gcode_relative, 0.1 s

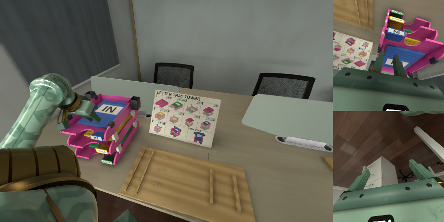R 169 -326 725, 41 0 -91, -2 100 -1, 110. L 233 590 1064, 40 24 -89, -51 86 0, 27. Base. Head 44 35. Camera 120 61 1418, 59 56 -57, 69 -72 0

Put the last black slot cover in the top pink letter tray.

T2 G91 G1 X-22.4 Y-1.1 Z3.3
